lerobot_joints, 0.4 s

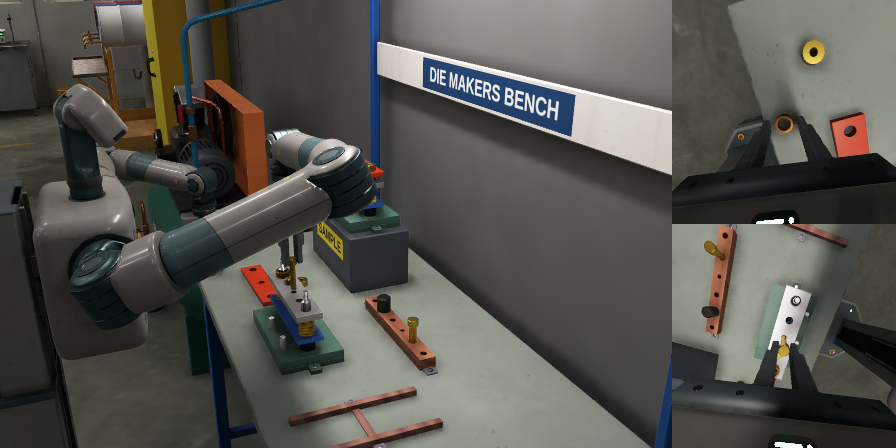R joints 114 17 -93 114 -68 85 -4, 460 5 213, 0 -1 -100, -99 -15 0, 20. L joints 109 93 -116 139 -97 86 -51, 338 452 22, 0 0 -100, 99 -11 0, 49. Torso joints 669. Base. Camera 90 -1334 832, 31 88 -36, 94 -34 -2
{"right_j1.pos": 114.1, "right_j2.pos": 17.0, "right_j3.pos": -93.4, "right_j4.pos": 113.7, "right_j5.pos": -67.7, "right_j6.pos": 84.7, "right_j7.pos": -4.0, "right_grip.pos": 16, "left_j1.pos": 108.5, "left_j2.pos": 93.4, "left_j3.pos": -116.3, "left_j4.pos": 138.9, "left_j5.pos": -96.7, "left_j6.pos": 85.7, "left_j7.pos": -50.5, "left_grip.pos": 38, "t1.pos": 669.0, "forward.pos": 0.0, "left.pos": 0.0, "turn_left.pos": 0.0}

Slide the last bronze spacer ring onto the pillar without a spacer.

{"right_j1.pos": 111.4, "right_j2.pos": 16.8, "right_j3.pos": -96.1, "right_j4.pos": 115.7, "right_j5.pos": -71.7, "right_j6.pos": 81.9, "right_j7.pos": -2.5, "right_grip.pos": 0, "left_j1.pos": 107.8, "left_j2.pos": 93.3, "left_j3.pos": -117.1, "left_j4.pos": 138.5, "left_j5.pos": -97.7, "left_j6.pos": 84.5, "left_j7.pos": -50.8, "left_grip.pos": 3, "t1.pos": 669.4, "forward.pos": 0.0, "left.pos": 0.1, "turn_left.pos": 0.0}
